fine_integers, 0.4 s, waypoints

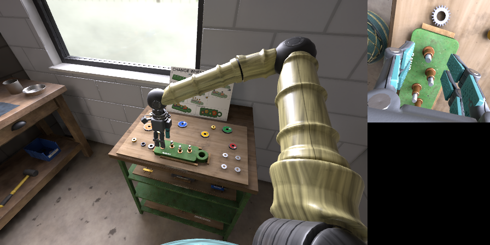R 669 -229 94, 0 0 -100, 70 -71 0, 55. Base. Head -29 40. Camera 125 -43 675, 67 -38 -64, -49 -87 0
66905,-22863,9423,-29056,-11935,-49,5541,0,0,0,-5135,6946

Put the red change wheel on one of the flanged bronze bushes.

64115,-28468,11803,-29049,-11937,-26,5543,-1,1,3,-5120,6941
